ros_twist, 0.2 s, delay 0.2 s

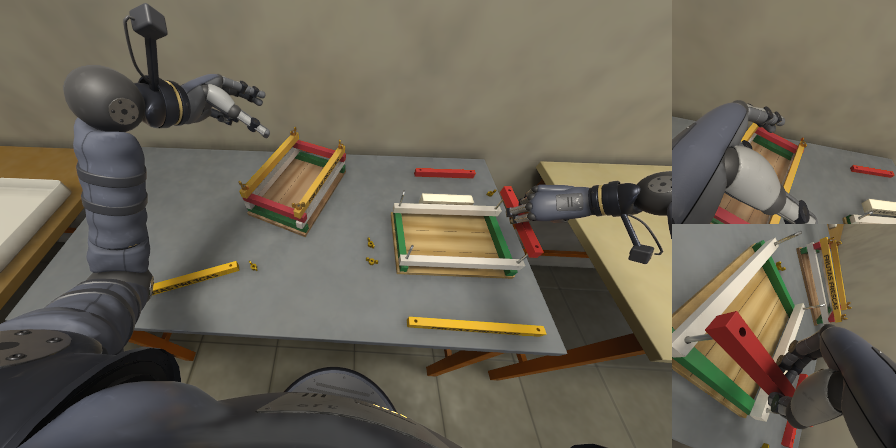R 575 -358 131, 48 6 -88, -13 99 0, 13, tips 15 33 124, 24 61 125, 7 61 124, -10 43 56, -22 42 51. L 535 233 361, 35 -73 -58, -91 -42 -1, 96, tips 15 12 123, 23 -106 124, 6 -106 125, -10 -40 67, -22 -39 60. Base. Camera 122 13 625, 58 11 -81, 18 -98 0

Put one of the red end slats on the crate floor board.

right_twist: {linear: {x: 0.001, y: -0.001, z: -0.054}, angular: {x: 0.04, y: 0.01, z: 0.00}}
right_gripper: {position: 0.000}
right_thumb: {thumb_x: 0.000, thumb_y: 0.000, thumb_z: 0.000}
right_index: {index_x: 0.000, index_y: 0.000, index_z: 0.000}
right_middle: {middle_x: 0.000, middle_y: 0.000, middle_z: 0.000}
right_ring: {ring_x: 0.000, ring_y: 0.000, ring_z: 0.000}
right_little: {little_x: 0.000, little_y: 0.000, little_z: 0.000}
left_twist: {linear: {x: 0.000, y: 0.000, z: 0.000}, angular: {x: 0.00, y: 0.00, z: 0.00}}
left_gripper: {position: 0.096}
left_thumb: {thumb_x: 0.000, thumb_y: 0.000, thumb_z: 0.000}
left_index: {index_x: 0.000, index_y: 0.000, index_z: 0.000}
left_middle: {middle_x: 0.000, middle_y: 0.000, middle_z: 0.000}
left_ring: {ring_x: 0.000, ring_y: 0.000, ring_z: 0.000}
left_little: {little_x: 0.000, little_y: 0.000, little_z: 0.000}
cmd_vel: {linear: {x: 0.000, y: 0.000}, angular: {z: 0.00}}
